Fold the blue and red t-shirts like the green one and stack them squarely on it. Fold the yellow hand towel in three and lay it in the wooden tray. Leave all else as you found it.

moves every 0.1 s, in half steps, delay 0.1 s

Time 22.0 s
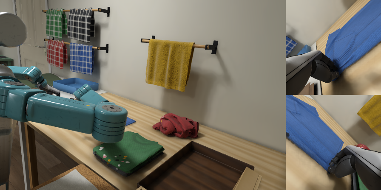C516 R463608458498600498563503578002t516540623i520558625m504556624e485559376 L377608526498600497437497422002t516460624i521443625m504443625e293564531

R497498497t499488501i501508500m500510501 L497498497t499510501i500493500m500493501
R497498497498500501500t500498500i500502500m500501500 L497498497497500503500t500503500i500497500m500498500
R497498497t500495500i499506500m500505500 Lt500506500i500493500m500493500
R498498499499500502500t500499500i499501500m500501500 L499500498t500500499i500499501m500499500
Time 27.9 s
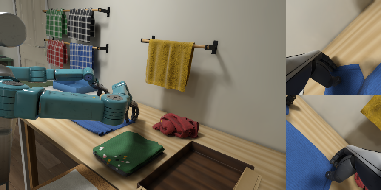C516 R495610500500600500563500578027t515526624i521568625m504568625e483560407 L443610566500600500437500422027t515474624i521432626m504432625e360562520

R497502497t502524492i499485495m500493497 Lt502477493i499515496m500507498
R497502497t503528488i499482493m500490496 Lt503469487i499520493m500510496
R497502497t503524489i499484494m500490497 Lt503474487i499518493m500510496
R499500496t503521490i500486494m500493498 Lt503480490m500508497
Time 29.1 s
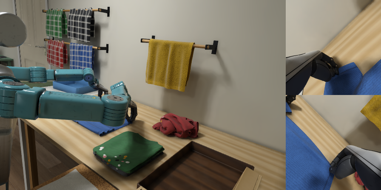C516 R494610498500600500563500578000t513544621i517557624m504556623e483560405 L443610566500600500437500422000t516442614i523455619m504448622e360562520

Ri502477490m500490496 Lt501516510m500499503
Rt506529484i501477489 Lt501515509i500496504m500501503
Ri500476489 Lt501513507i499500501m500503501
Rt505530483m501490495 Lt501511506i499502500m501504500
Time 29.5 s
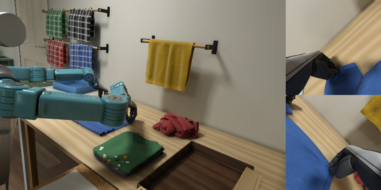C516 R493610498500600500563500578000t515543622i520556625m504554624e484560405 L443610566500600500437500422000t514443618i522450625m504448625e360562520

R501502502 Li499504499m501505500
Rt505531483
Rm500490495 Lt501509504i499503499m501502499
Lt503498498i498511495m501507496
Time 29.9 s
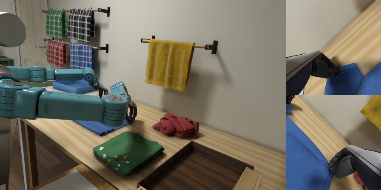C516 R494610498500600500563500578000t515544622i522554624m505554624e483560405 L444609566500600500437500422000t514444620i522449626m504450626e360562520

Ri498477488m500489495 Lt504485490i497520490m501512493
Rt506531482m501489495 Lt506477484i496526486m502515491
Ri498477488
Li496524487
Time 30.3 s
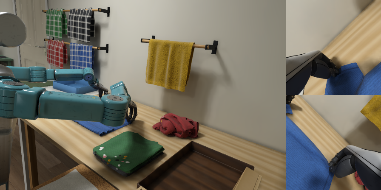C516 R493610498500600500563500578000t513544622i521554624m503554624e483560405 L443610566500600500437500422000t515443619i522451625m506451625e360562520

Lt506478486
Lm502512493
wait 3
R499498498 L498496499
R499492498502500499500 L498486499
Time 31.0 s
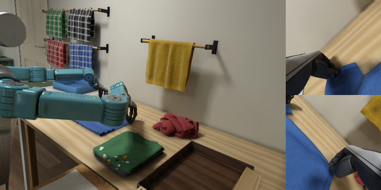C516 R494610498500600500563500578000t514544622i521554624m503554624e483560405 L443610566500600500437500422000t514443619i521453624m504453624e360562520

R499488498 L497480497e492484507
R499488498503500497500 L496476495
R499488496503500497500 L494474494
R499490496503500497500 L493476492
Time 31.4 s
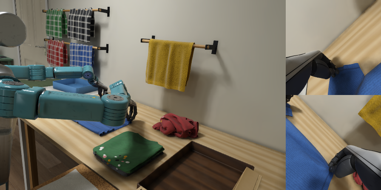C516 R493608497501600502563498578000t514544622i521554624m503554624e484560404 L442605565500600500437500422000t514443619i521453624m504453625e358560522

R499488496503500497500 L493474490
R496488495503500497500 L492470488
R496488493503500497500 L487468485t503494498i498510495m501504497
R496488493505500496500 L485468484t503496499i498509496m501503498
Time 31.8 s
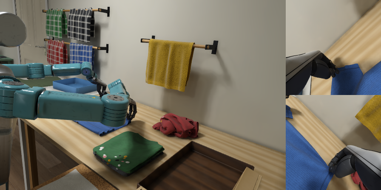C516 R493605496503600504562495578000t514544622i521554624m503554624e484559402 L441599563500600500437500422000t514443619i521453624m504453625e355558524

R496488493505500496500 L483468480t502500501i499506496m500502499
R493490492505500496500 L483468478t501503502i500506497m500502499
L490478486t500507503i501503499m500501500
R499498498 L496492495t500511504i501499501m500499501
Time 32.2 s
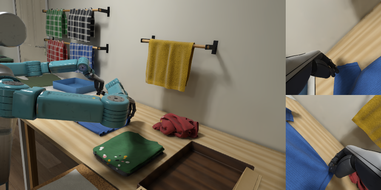C516 R492603495506599508562490578000t514544622i521554624m503554624e485559399 L437593559500600500437500422000t514443619i522452624m503451625e350556527

Lt499513503i501499501
hold
Lt498512503i501499500
Lt498510503i501499500
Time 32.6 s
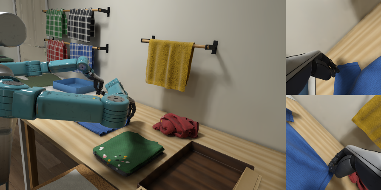C516 R492603495506599508562490578000t514544622i521554624m503554624e485559399 L437592558500600500437500422000t514446619i524451625m503452626e350555527

Lt497509503i501499501
Lt497509503i502498501m499498501
L503504503t497512503i502496501m499496501
L504506505t496514503i502495501m499495501
L506510505t496522504i502487503m499489502
L506510505t496516504i501491503m499492502
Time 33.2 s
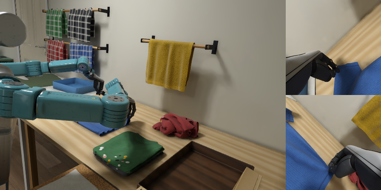C516 R492603495506599508562490578000t514544622i521554624m503554624e485559399 L437593559500600500437500422000t514448618i525451625m503452625e351555527

L506510505t497515502i500491501m500490501
L504510505t500505501i499498500m501496500
L504512505t501508501i497493499m501492499
L504514505t502502501i498498499m501498499
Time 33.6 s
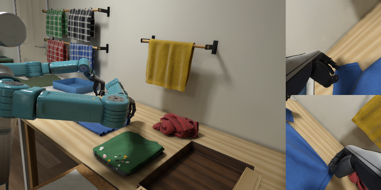C516 R492603495506599508562490578000t514544622i521554624m503554624e485559399 L439595560500600500437500422012t510467622i526440627m502440627e352556526

L504514505t502506501i498494499m501493499
L504514505t502501501i498498499m501498500
L503514503t502506501i498493500m500493500
L503514503t501502501i499498500m500498500
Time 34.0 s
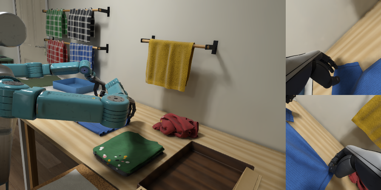C516 R492603495506599508562490578000t514544622i521554624m503554624e485559399 L439598561500600500437500422023t513472623i523435626m504434626e353558525

L503516503t501507500i499493499m500493499
L503516503t501507500i500493499m500493499
L503516503
L503516503i499496500
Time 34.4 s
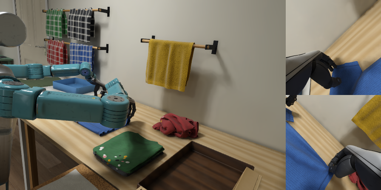C516 R492603495506599508562490578000t514544622i521554624m503554624e485559399 L440601562500600500437500422035t514478624i522428625m504428625e354559525

L503518503i499499500
L501520504t501501500
L501520504
L503520503
